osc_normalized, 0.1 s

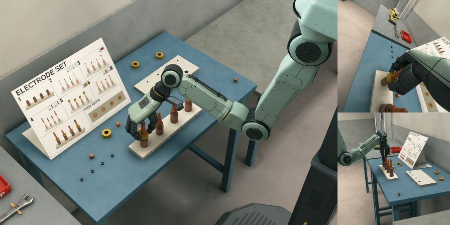R 520 241 88, 0 0 -100, 48 88 0, 26, tips 16 33 148, 31 78 150, 8 76 149, -13 51 68. Base. Camera -243 1038 1402, 42 -53 -74, -78 -63 0

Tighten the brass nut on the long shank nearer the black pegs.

[0.003, 0.002, -0.001, 0.001, 0.001, -0.108, 0.83, 0.003, 0.006, -0.001, -0.003, -0.008, 0.000, -0.001, -0.008, 0.000, 0.000, 0.000, 0.000, 0.000, 0.000, 0.000]
